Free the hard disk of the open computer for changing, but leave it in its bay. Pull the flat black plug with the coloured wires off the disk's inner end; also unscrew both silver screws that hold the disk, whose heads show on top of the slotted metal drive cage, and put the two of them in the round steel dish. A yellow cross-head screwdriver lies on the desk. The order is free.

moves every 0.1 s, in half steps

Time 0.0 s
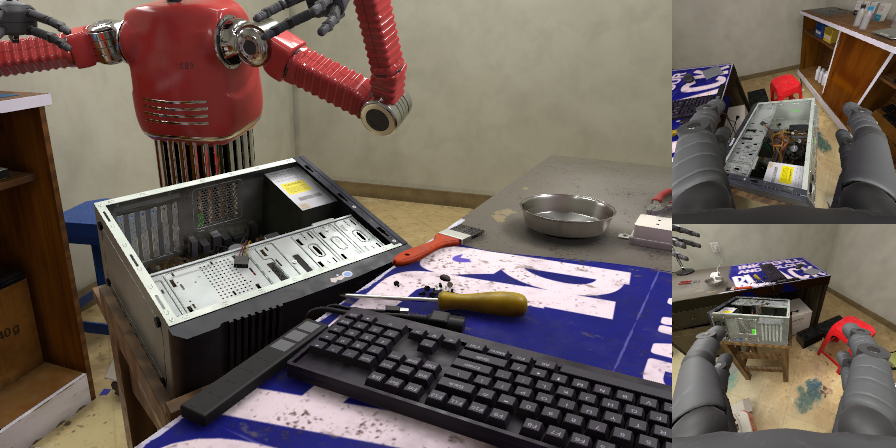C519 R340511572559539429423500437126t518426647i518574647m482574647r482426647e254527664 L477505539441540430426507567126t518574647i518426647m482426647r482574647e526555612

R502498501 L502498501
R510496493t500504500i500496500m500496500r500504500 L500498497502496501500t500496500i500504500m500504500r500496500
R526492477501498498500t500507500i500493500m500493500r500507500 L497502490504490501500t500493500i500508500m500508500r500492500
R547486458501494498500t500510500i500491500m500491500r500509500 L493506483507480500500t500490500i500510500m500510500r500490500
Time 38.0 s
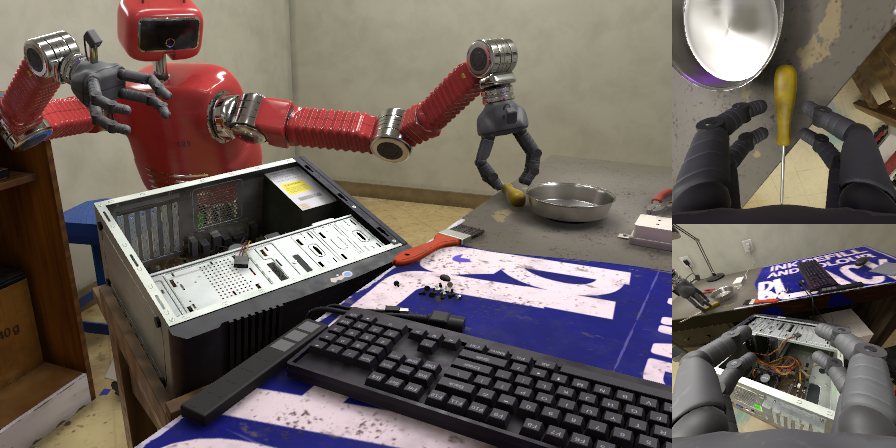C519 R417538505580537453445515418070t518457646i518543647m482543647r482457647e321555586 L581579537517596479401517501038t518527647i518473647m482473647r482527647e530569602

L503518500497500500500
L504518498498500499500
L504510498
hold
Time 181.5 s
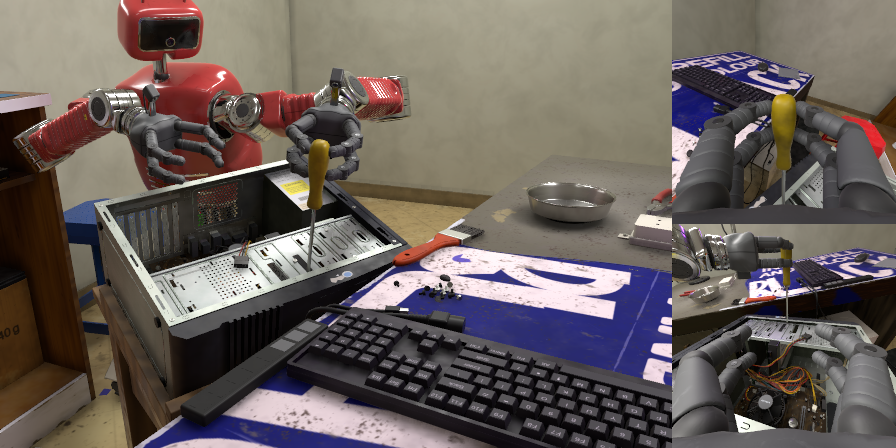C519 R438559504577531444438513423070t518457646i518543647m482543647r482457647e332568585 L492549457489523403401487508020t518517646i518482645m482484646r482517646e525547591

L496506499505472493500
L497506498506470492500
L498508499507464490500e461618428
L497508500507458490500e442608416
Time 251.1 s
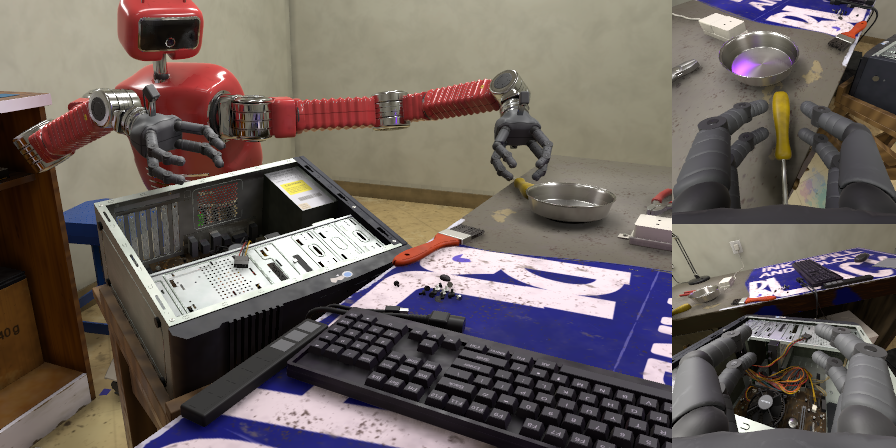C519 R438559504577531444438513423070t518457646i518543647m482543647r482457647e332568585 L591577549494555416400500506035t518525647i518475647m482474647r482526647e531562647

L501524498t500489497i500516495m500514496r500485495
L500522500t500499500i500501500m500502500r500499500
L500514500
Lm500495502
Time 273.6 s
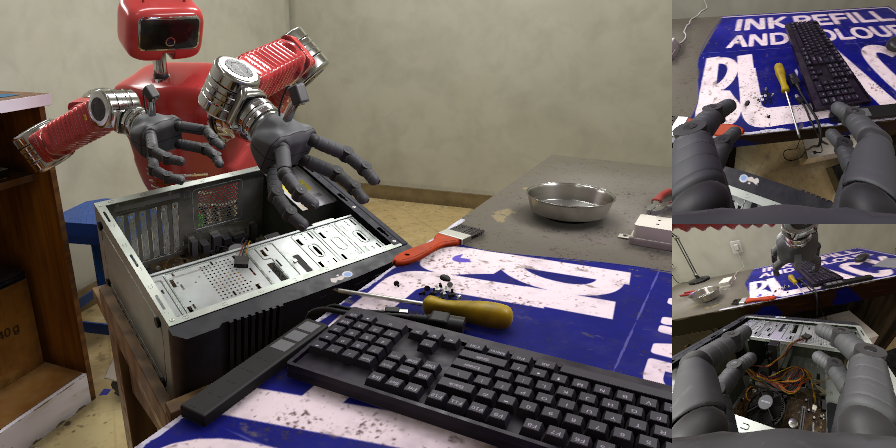C519 R438560504577531444438513423070t518457646i518543647m482543647r482457647e332568585 L498559443564556448435504424104t518559647i518440647m482440647r482560647e478522554

L490508525513506512500t500495500i500510500m500510500r500490500
L491508526513506512500t500495500i500511500m500510500r500489500
L490508525513506512500t500494500i500511500m500510500r500489500
L490510525515504513500t500493500i500511496m500510497r500489496
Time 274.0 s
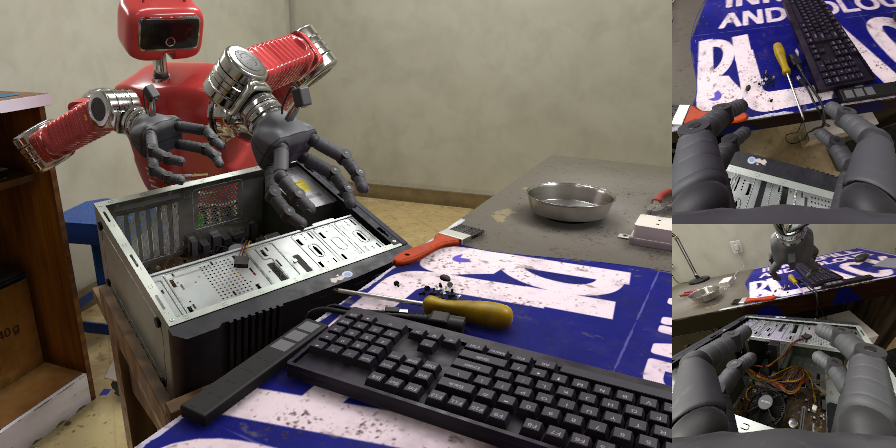C519 R438560504577531444438513423070t518457646i518543647m482543647r482457647e332568585 L495562448557566452432505427083t518552647i518453647m482452647r482547647e482521556

L490510525515504513500t500492499i500511491m500510492r500489491
L491508523513506512500t500492499i500510488m500510489r500490488
L490508525513506512500t500492495i500510488m500510487r500491488
L490510525513506512500t500492492i500509492m500510491r500491492e518510506
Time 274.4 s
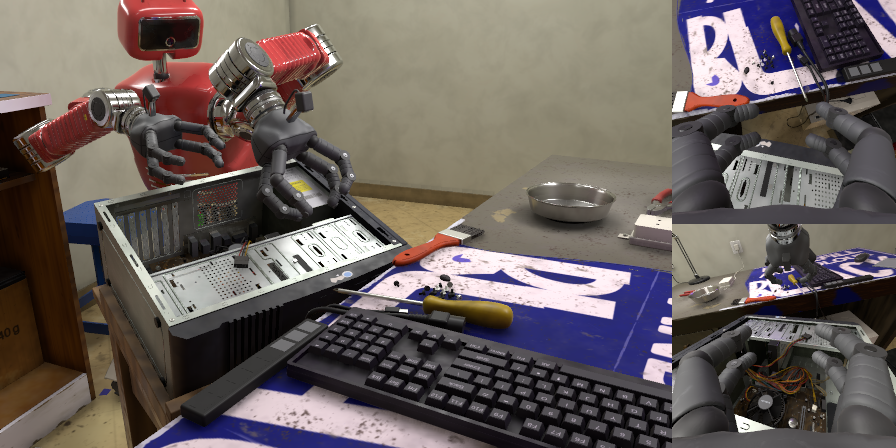C519 R438559504577531444438513423070t518457646i518543647m482543647r482457647e332568585 L493564453549575457429506430057t518541644i518468633m482467634r482532633e485521558

L490510525513506512500t500491488i500510496m500510495r500490496
L491510523513506512500t500491489i500510499m500510499r500490499
L491506523513506512500t500490493i500510500m500510500r500490500
L490508525515506513500t500492497i500505500m500506500r500495500
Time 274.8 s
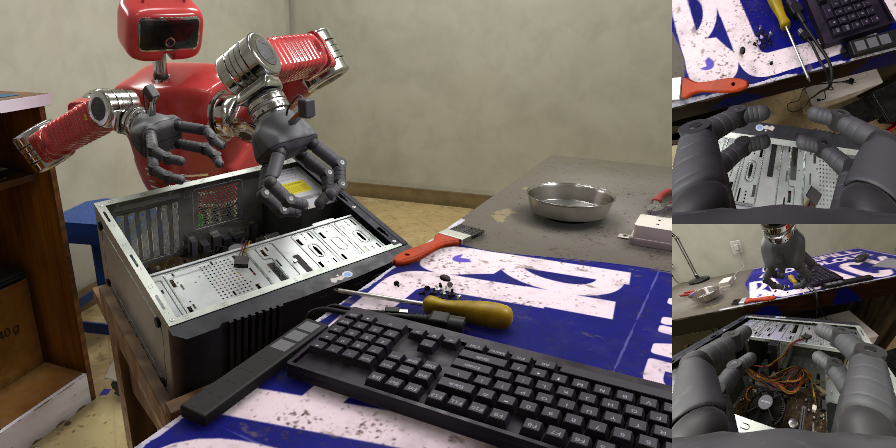C519 R438559504577531444438513423070t518457646i518543647m482543647r482457647e332568585 L491567458540583462425507434034t518529631i518479631m482479631r482520631e488522559

L491510523515504513500t500494499i500505500m500505500r500495500
L491510523513504512500t500495500
L491510523513506512500t500494500
L490510525513506512500t500494500
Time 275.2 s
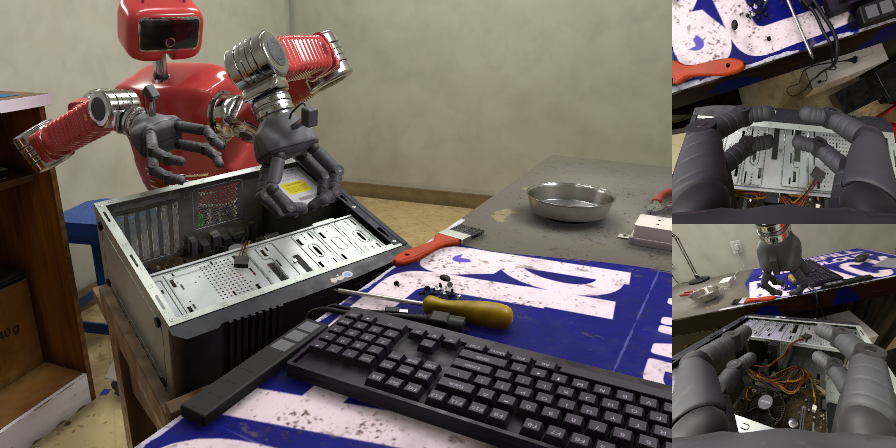C519 R438560504577531444438513423070t518457646i518543647m482543647r482457647e332568585 L488570462531590469422506438023t518521631i518483631m482482631r482517631e490523560

L490510525513506512500t500495500
L490510525513506512500t500498499i500504498m500504498r500496498
L491512523513504512500t500499500i500500499m500501500r500500499
L492516521510504510500t500499500i500499500r500501500
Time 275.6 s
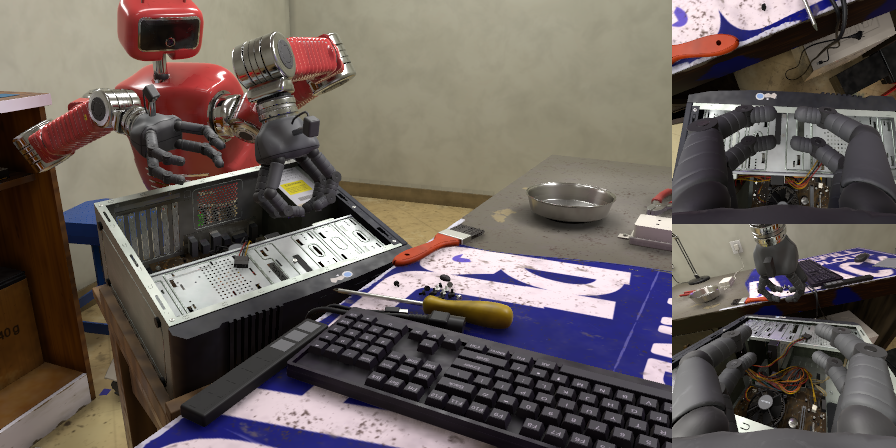C519 R438559504577531444438513423070t518457646i518543647m482543647r482457647e332568585 L486573467523595477419505441018t518518631i518484630m482484631r482515630e492524560

L493520517508504506500m500499500
L496522517505502503500m500499500
L495526514503500502500
L496530512
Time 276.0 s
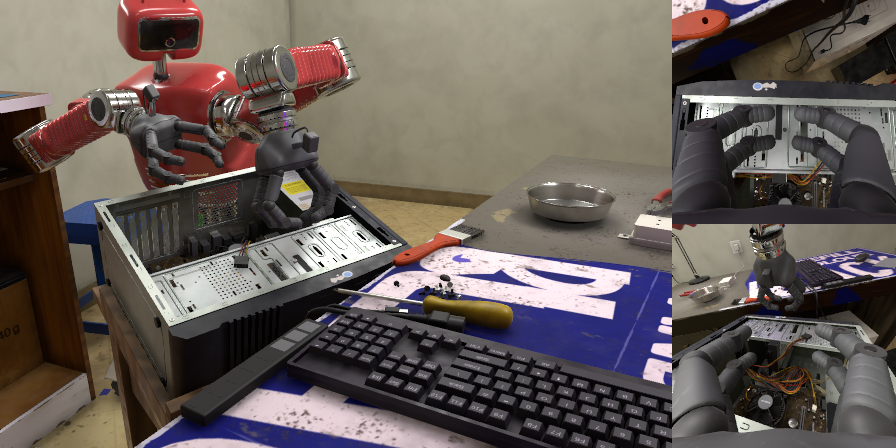C519 R438560504577531444438513423070t518457646i518543647m482543647r482457647e332568585 L485579470520596480419505442018t518517631i518483630m482483631r482517630e494526561

L496532509
L496530509
L497528510
L500516507
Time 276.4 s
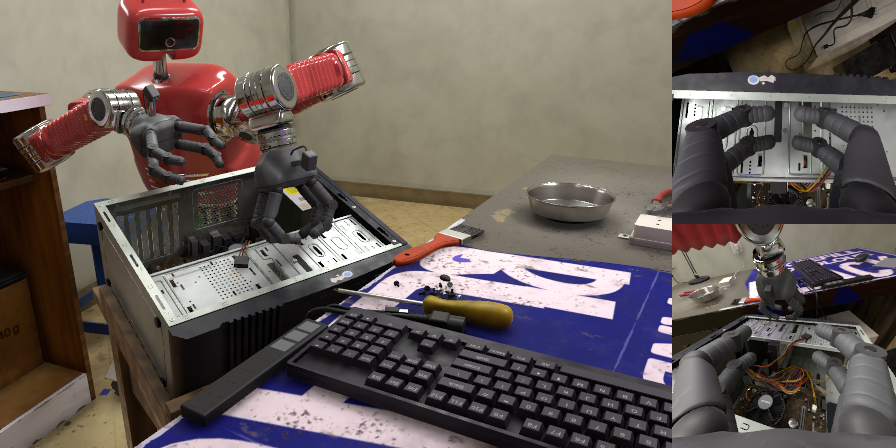C519 R438560504577531444438513423070t518457646i518543647m482543647r482457647e332568585 L484586472520596480419505442018t518517631i518483630m482483631r482517630e497528562

hold
hold
L497514505
L495530507
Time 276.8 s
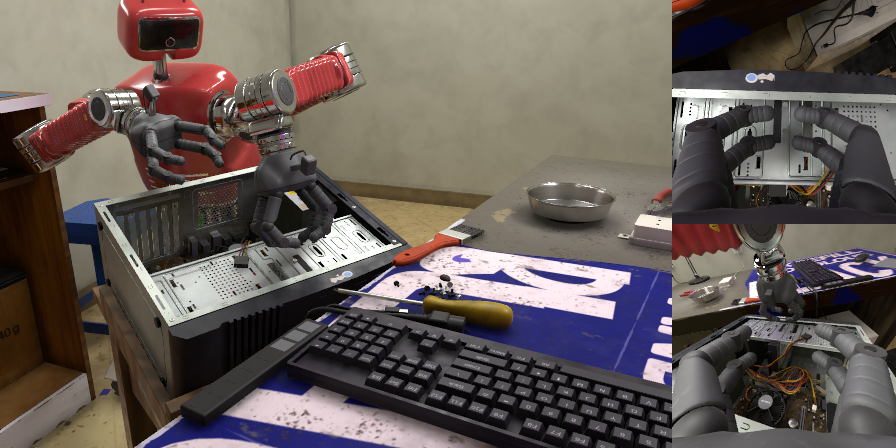C519 R438559504577531444438513423070t518457646i518543647m482543647r482457647e332568585 L483588472520596480419505442018t518517631i518483630m482483631r482517630e497529562

L498536506
L500528503
L502520501e507518497
L504514498e503516495
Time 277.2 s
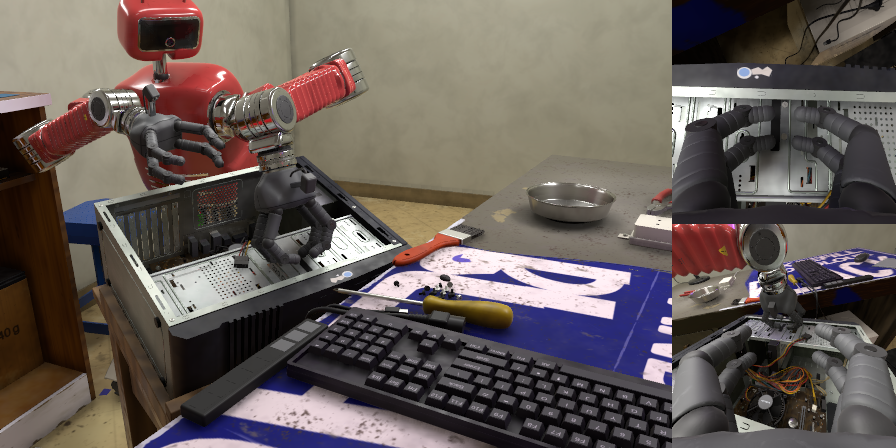C519 R438559504577531444438513423070t518457646i518543647m482543647r482457647e332568585 L483594473520596480419505442018t518517631i518483630m482483631r482517630e499531562

L504508498e500506497
L503500500
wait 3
Lm500499501
hold
Lr500501501
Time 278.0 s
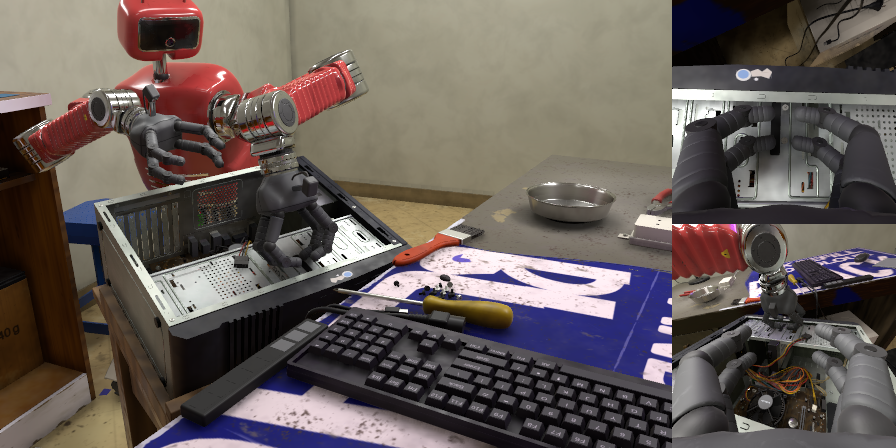C519 R438559504577531444438513423070t518457646i518543647m482543647r482457647e332568585 L484595472520596480419505442018t518517631i518483630m482484630r482517630e498532562

hold
Lm500498501
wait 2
Lt500496500i500503500m500503501r500497501
Lt500495500i500505500m500504500r500495500
Lt500495500m500505500r500495500
Lt500496500i500505500m500505500r500495500
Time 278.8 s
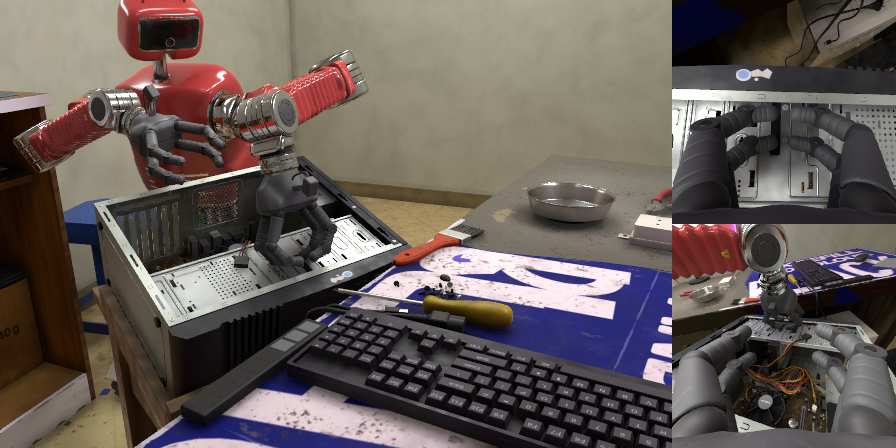C519 R438560504577531444438513423070t518457646i518543647m482543647r482457647e332568585 L484595472520596480419505442010t518512631i518487630m482487630r482513630e498532562

Lt500497500i500505500m500505500r500495500
Lt500497500i500505500m500504500r500496500
Lt500496500i500505500m500504500r500501500
Lt500496500i500505500m500499500r500501500
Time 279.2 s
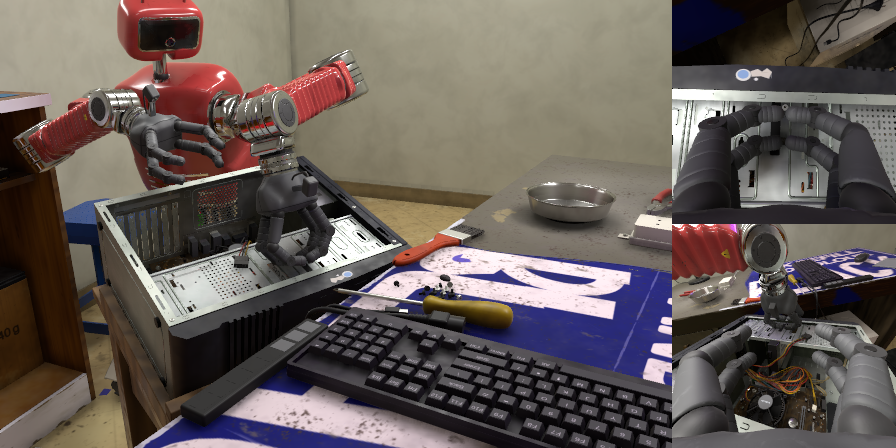C519 R438559504577531444438513423070t518457646i518543647m482543647r482457647e332568585 L484595472520596480419505442000t518508631i518493631m482491630r482510630e498532562

Lt500496500m500499500
Lt500500498i500502498m500503499r500496499
Lt500500498
Lt500499498i500504498m500505499r500495499
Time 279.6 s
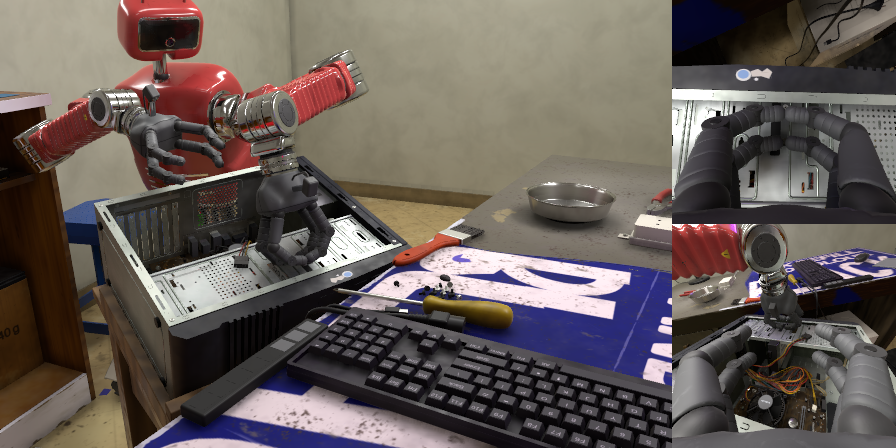C519 R438559504577531444438513423070t518457646i518543647m482543647r482457647e332568585 L484595472520596480419505442000t518508630i518494630m482492630r482510630e498532562

Lt500498499i500503499m500504499
L500496500i500503499
L500494500
L500492500
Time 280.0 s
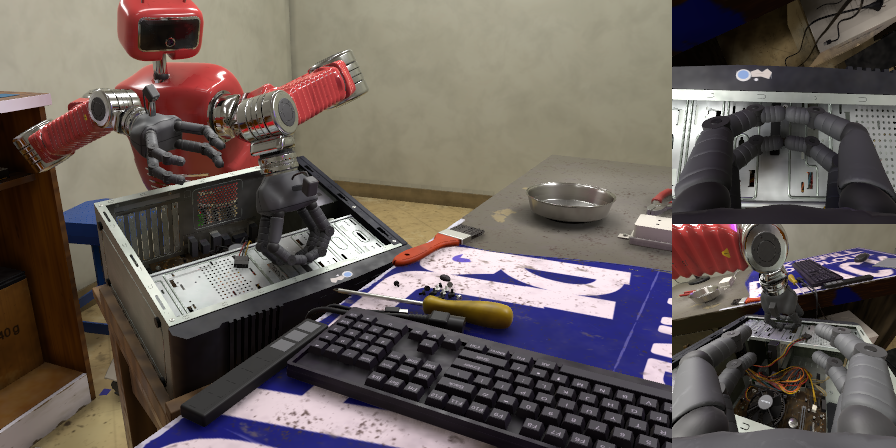C519 R438560504577531444438513423070t518457646i518543647m482543647r482457647e332568585 L484595472520596480419505442000t518507630i518495630m482492630r482509630e498532561

L502490501
L502486501
L500480500
L499474502
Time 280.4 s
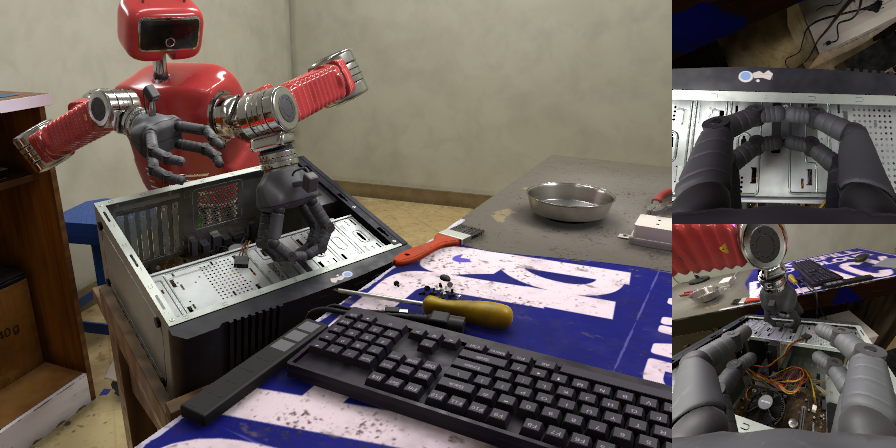C519 R438559504577531444438513423070t518457646i518543647m482543647r482457647e332568585 L484593472520596480419505442000t518507630i518495630m482492631r482509631e498531562

L500466500
L501458498
L500466497
hold
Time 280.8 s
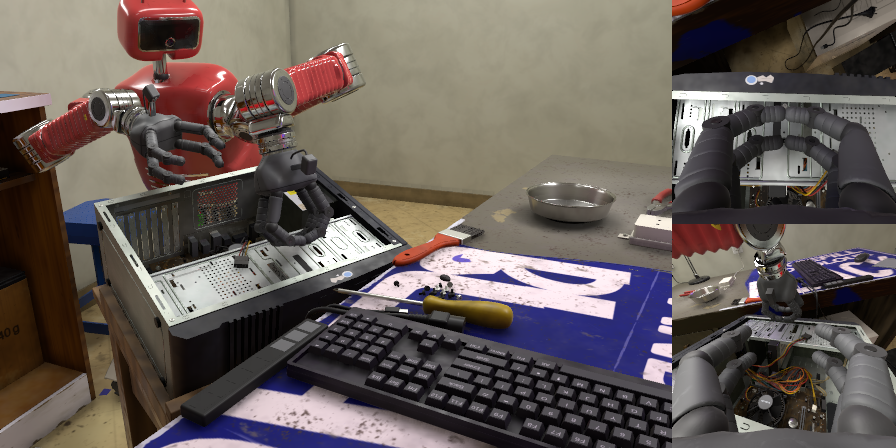C519 R438559504577531444438513423070t518457646i518543647m482543647r482457647e332568585 L483586471520596480418505442000t518507630i518495630m482492631r482509631e497529562

hold
hold
L510478507498498499500
L521456512495496497500
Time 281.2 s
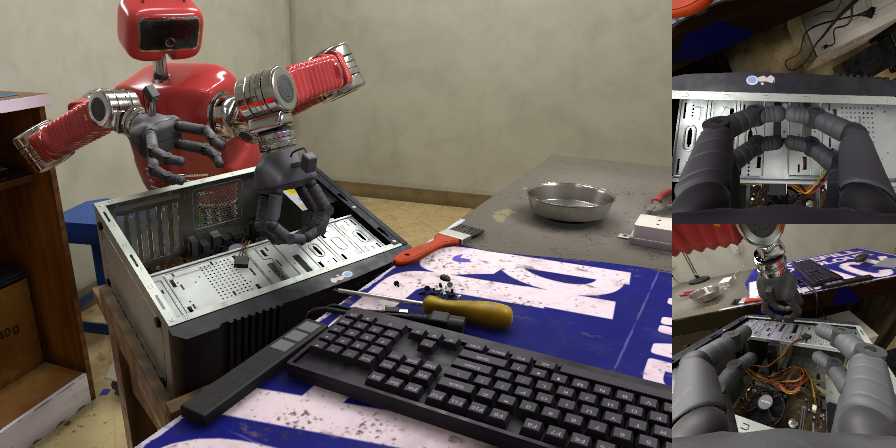C519 R438560504577531444438513423070t518457646i518543647m482543647r482457647e332568585 L484585472521596480419505442000t518507630i518495630m482492631r482509631e497528562

L533430519490494493500
L545418523487492491500
L559422525487492491500
L572436527488492489500t500499499i500502498e539504538
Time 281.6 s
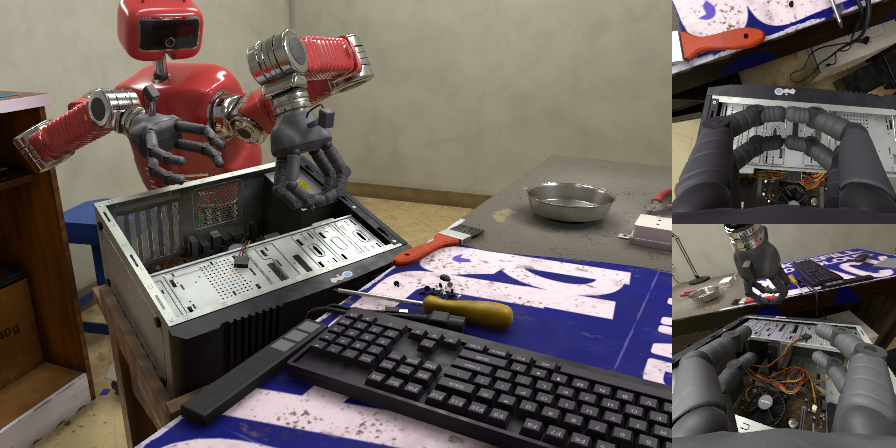C519 R438559504577531444438513423070t518457646i518543647m482543647r482457647e332568585 L493570476527592473422505438000t518507630i518495630m482492631r482509631e503525569

L586458527488492489500e546520538
L599476527488492489500i500502499e551534539
L608488528490492490500i500502499
L608494528490492490500
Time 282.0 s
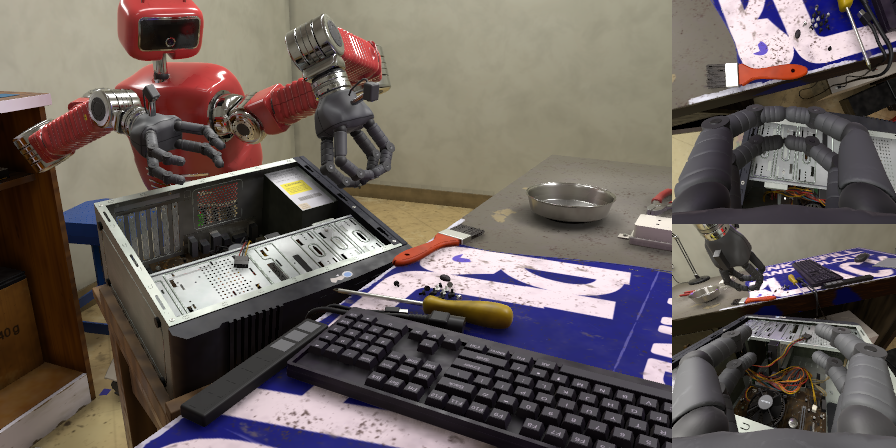C519 R438560504577531444438513423070t518457646i518543647m482543647r482457647e332568585 L513564481535588467426504433000t518508630i518494630m482492631r482509631e513531577

L609494526490492490500
L613494527490492490500
L611494528490492490500
L612496529490492490500
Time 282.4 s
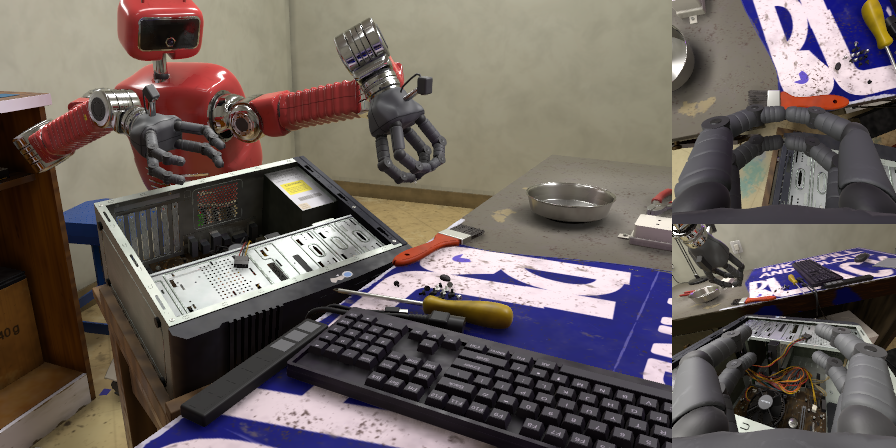C519 R438560504577531444438513423070t518457646i518543647m482543647r482457647e332568585 L536563486542583463430504429000t518508630i518494630m482492631r482509631e521544584

L613496527490492490500
L613496527488490489500
L611494528488490489500
L612494529488490489500
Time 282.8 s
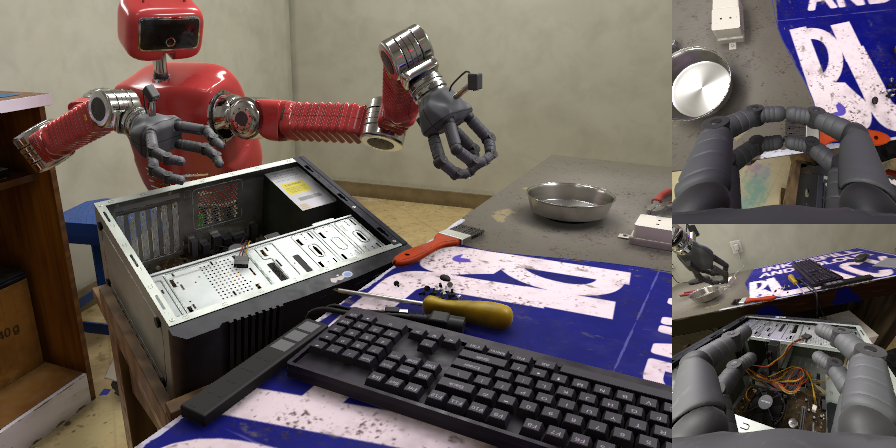C519 R438560504577531444438513423070t518457646i518543647m482543647r482457647e332568585 L558563491549577459434502425000t518508630i518494630m482492631r482509631e523561585

L615494528490492490500e499540502
L612494529490492490500t500498499i500503499e501524506
L605496528493492490500
L593502525494494491500
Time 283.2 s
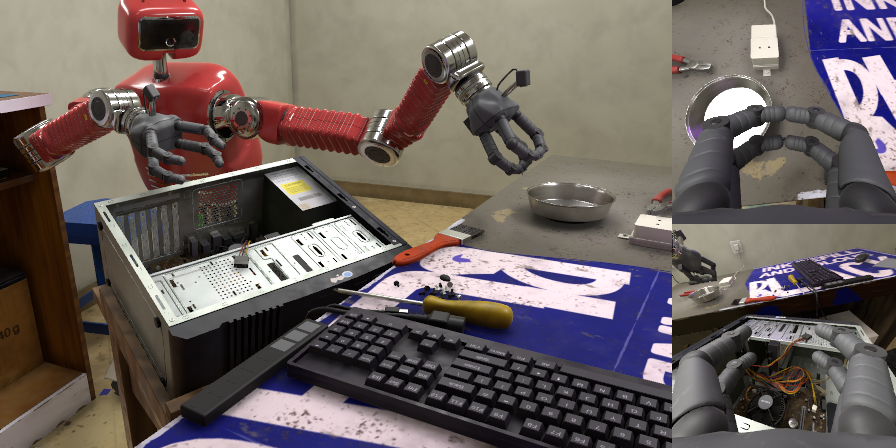C519 R438559504577531444438513423070t518457646i518543647m482543647r482457647e332568585 L581562497555571456438500422000t518507630i518495630m482492631r482509631e523567585

L580506523495496494500i500502499
L573510522
L570514523
L564514521
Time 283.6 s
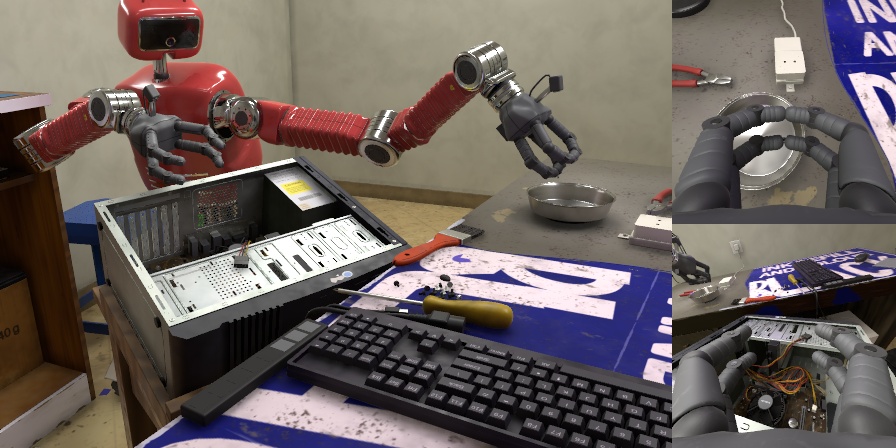C519 R438560504577531444438513423070t518457646i518543647m482543647r482457647e332568585 L597565501557569456439500421000t518507630i518495630m482492631r482509631e523567586

L552512520
L541510515t500499499
L523506509
hold
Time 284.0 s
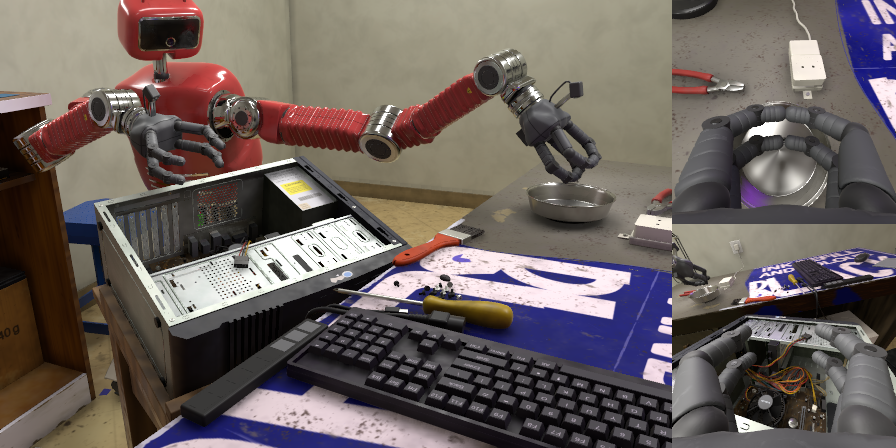C519 R438560504577531444438513423070t518457646i518543647m482543647r482457647e332568585 L605568504557569456439500421000t518508630i518495630m482492631r482509631e524564586

hold
hold
L503514502
L506532502502498504500
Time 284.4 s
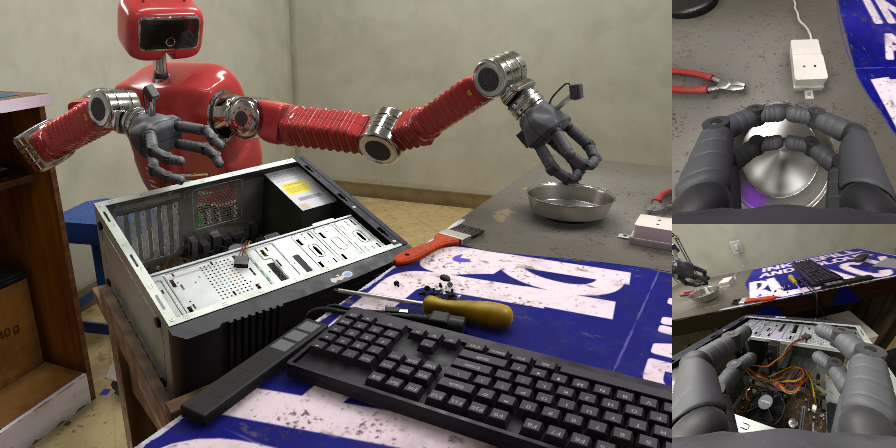C519 R438559504577531444438513423070t518457646i518543647m482543647r482457647e332568585 L605570505557569456439500421000t518508630i518495630m482492631r482509631e524565586

L508546503504498505500
L507540505504498505500
L507538505
L506528502
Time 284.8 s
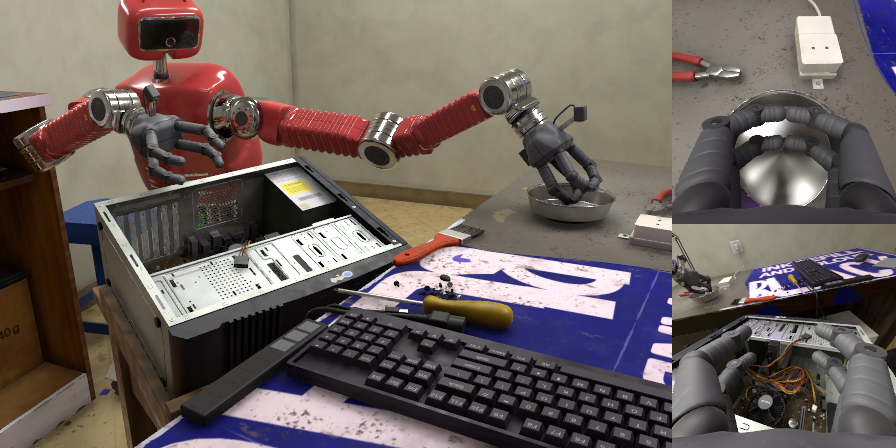C519 R438560504577531444438513423070t518457646i518543647m482543647r482457647e332568585 L607579505556572458440500420000t518508630i518495630m482492631r482509631e523568586

L502522501
L500516503
L500510503502500501500
hold
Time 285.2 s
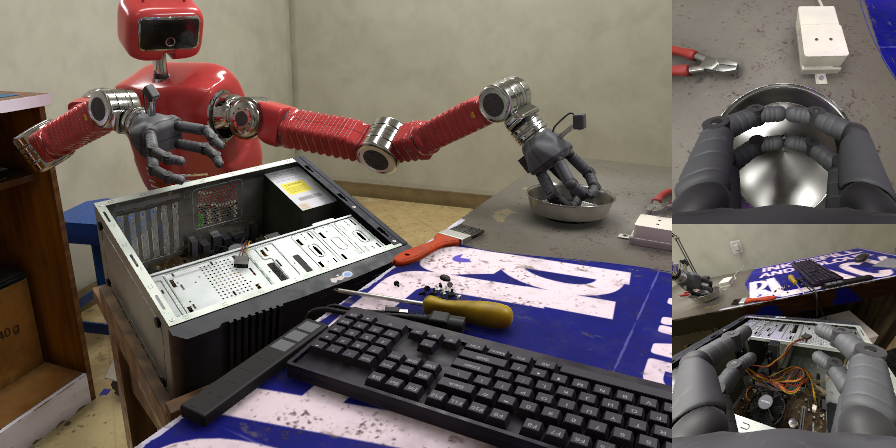C519 R438559504577531444438513423070t518457646i518543647m482543647r482457647e332568585 L607582505555572459440500420000t518508630i518495630m482493630r482509631e523571586

hold
hold
L502500501t500499500i500501499m500502499r500497499
Lt500503500i500496500m500497500r500502499
L502498501t500508501i500490500m500492500r500506500
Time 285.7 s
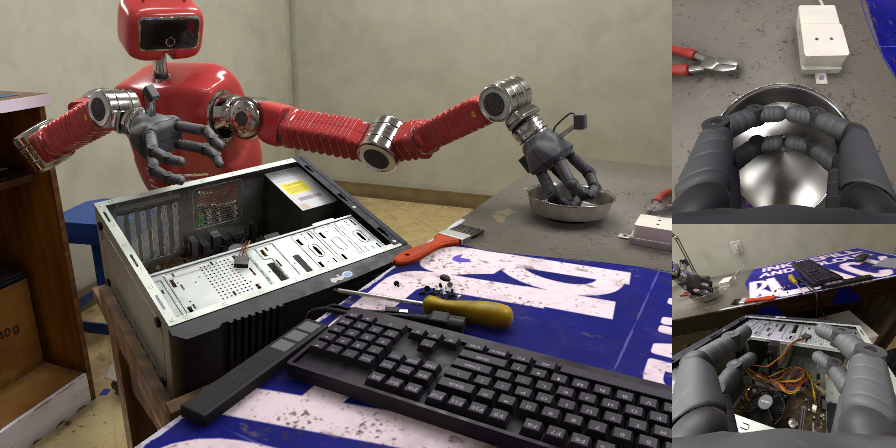C519 R438560504577531444438513423070t518457646i518543647m482543647r482457647e332568585 L607582505555572459440500420000t518508630i518494630m482492630r482509630e523570586

Lt500509501i500489500m500491500r500508500
Lt500506500m500491501r500508501
Lr500506501
Lm500496501r500505501
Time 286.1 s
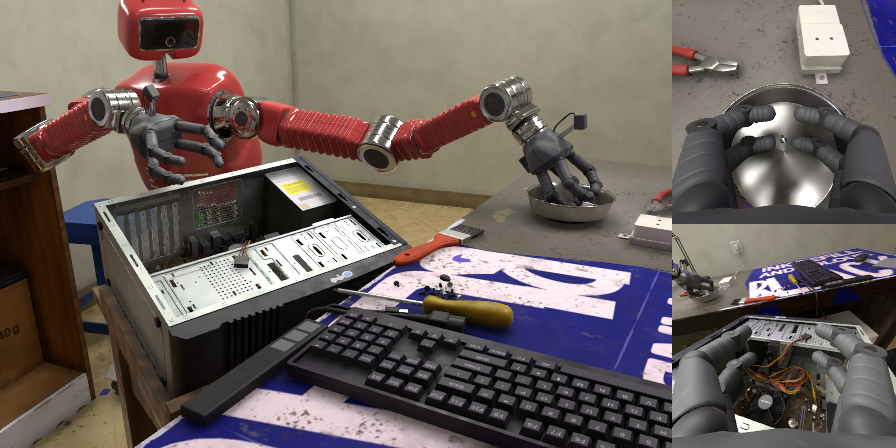C519 R438559504577531444438513423070t518457646i518543647m482543647r482457647e332568585 L607582505555572459440500420018t518517630i518483630m482483630r482517630e523570585

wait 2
Lr500501501
Lm500500501r500500501
hold
L500496500
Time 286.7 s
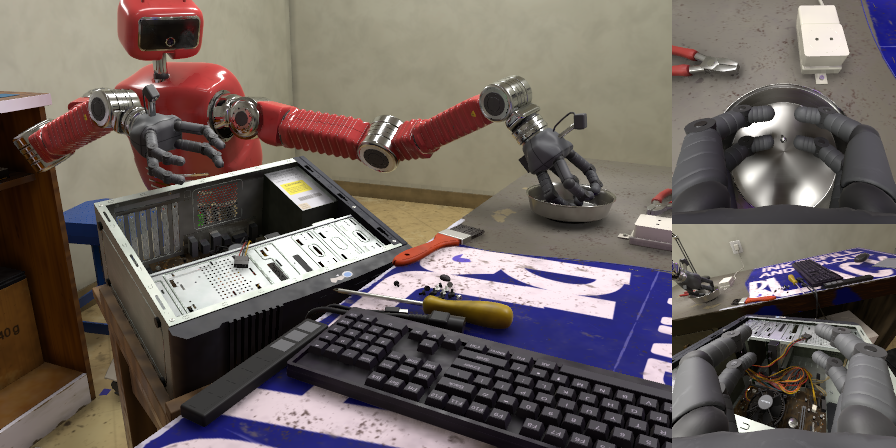C519 R438559504577531444438513423070t518457646i518543647m482543647r482457647e332568585 L607582505555572459440500420019t518517630i518483630m482481631r482519631e523570585

L502478501m500501500r500499500
L502456501
L499430502r500498500
L493422500
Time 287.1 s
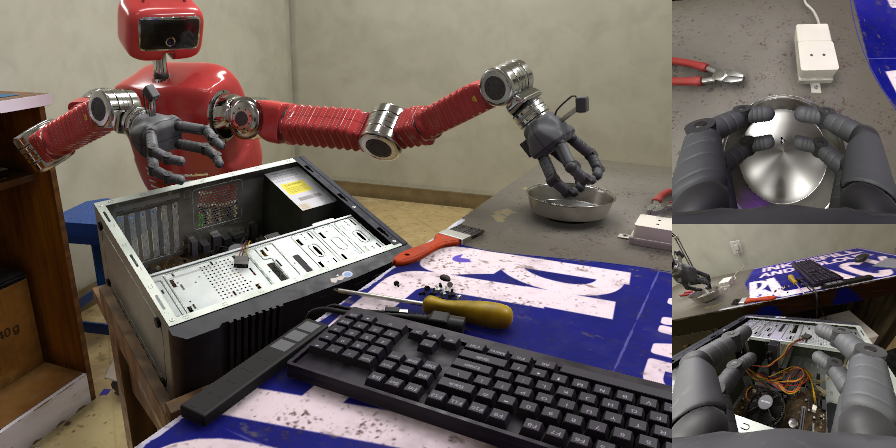C519 R438560504577531444438513423070t518457646i518543647m482543647r482457647e332568585 L607572505555572459440500420019t518517630i518483630m482482631r482518631e524563586

L476428493502502501500
L454448485503504502500
L429472476505506506500
L409490469509508509500
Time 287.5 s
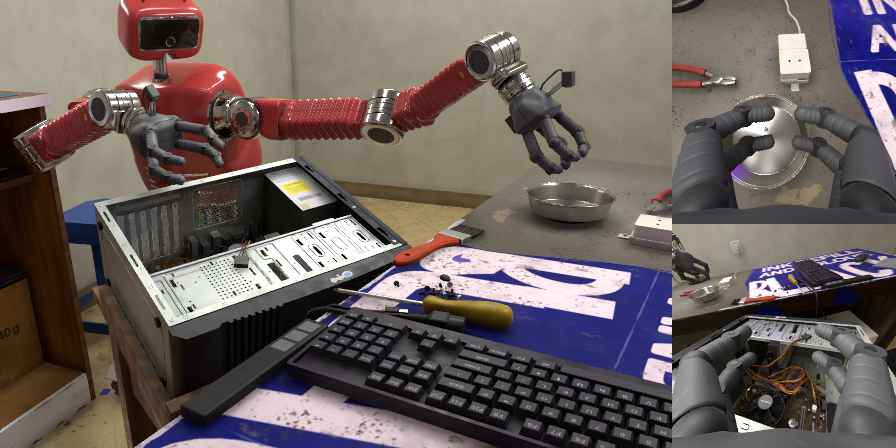C519 R438560504577531444438513423070t518457646i518543647m482543647r482457647e332568585 L595563501552575459438501422019t518517630i518483630m482482631r482517631e524555586

L398500467509508509500
L397500466509508509500
L394502466509508509500
L394500466510508510500
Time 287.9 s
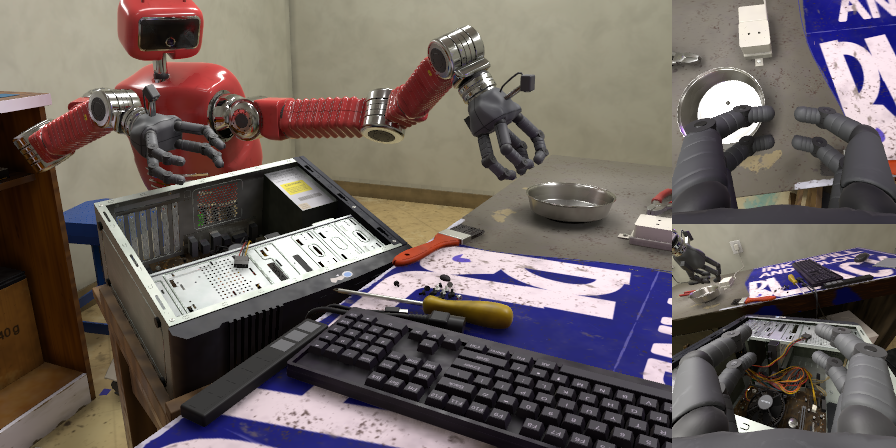C519 R438560504577531444438513423070t518457646i518543647m482543647r482457647e332568585 L574564494547580462434503425019t518517630i518483630m482482631r482517631e523555585

L395502464510508510500
L394500463510508510500
L395500464509508509500
L394500466509508509500e477458477
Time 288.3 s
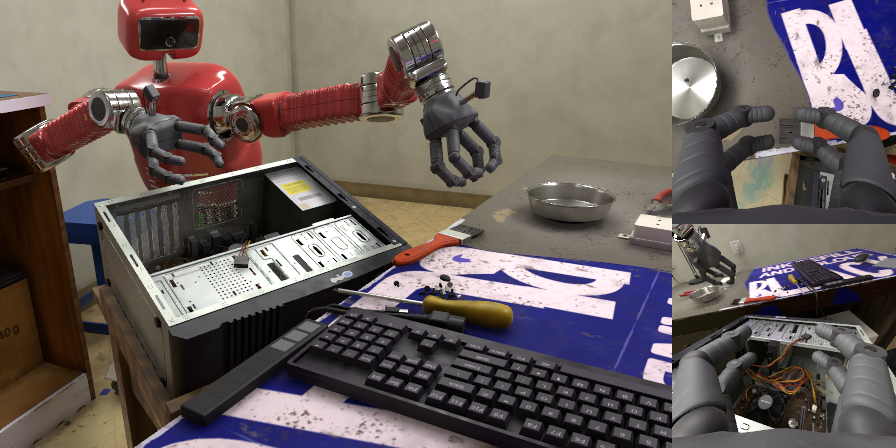C519 R438559504577531444438513423070t518457646i518543647m482543647r482457647e332568585 L552565486541585466430505429019t518517630i518483630m482482631r482517631e521544583

L394500466509508509500e471456475
L395502464509508509500e466452468
L394498463509508509500e460452464
L397500466507508510500
